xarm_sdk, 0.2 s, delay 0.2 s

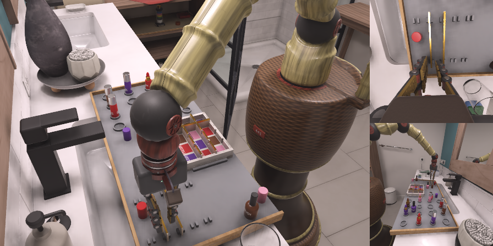R 718 237 81, 0 0 -100, -99 15 0, 20. Base. Camera 874 585 648, -40 -67 -63, -86 52 0
arm.set_servo_cartesian([717.5, 236.8, 81.2, -180.0, 0.2, -98.4])
arm.set_gripper_position(129)
base.move(0.0, 0.0, 0.0)

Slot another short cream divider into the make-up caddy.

arm.set_servo_cartesian([718.4, 238.0, 61.5, -179.5, -0.1, -98.4])
base.move(0.0, 0.1, 0.0)
